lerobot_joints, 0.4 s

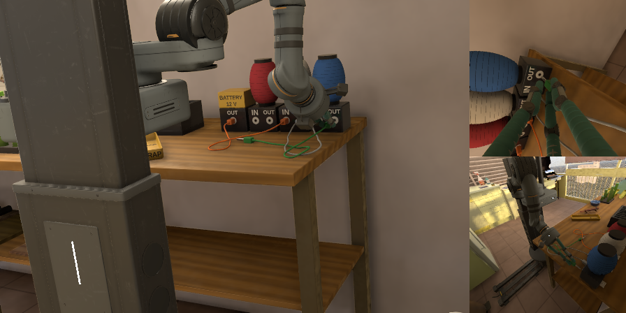R joints 85 -72 64 123 8 -79 -129, 599 -216 829, 87 2 -50, -23 -87 -44, 19. Torso joints 741. Base. Camera -817 -718 1127, 85 48 -24, 47 -88 -10
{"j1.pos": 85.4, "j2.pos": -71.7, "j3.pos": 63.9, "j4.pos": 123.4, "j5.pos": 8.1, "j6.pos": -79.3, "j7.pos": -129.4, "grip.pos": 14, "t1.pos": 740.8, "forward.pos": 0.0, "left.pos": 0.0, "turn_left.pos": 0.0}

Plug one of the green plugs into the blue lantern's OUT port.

{"j1.pos": 84.7, "j2.pos": -71.8, "j3.pos": 63.9, "j4.pos": 122.9, "j5.pos": 9.2, "j6.pos": -78.6, "j7.pos": -129.4, "grip.pos": 0, "t1.pos": 740.8, "forward.pos": 0.0, "left.pos": 0.2, "turn_left.pos": 0.0}
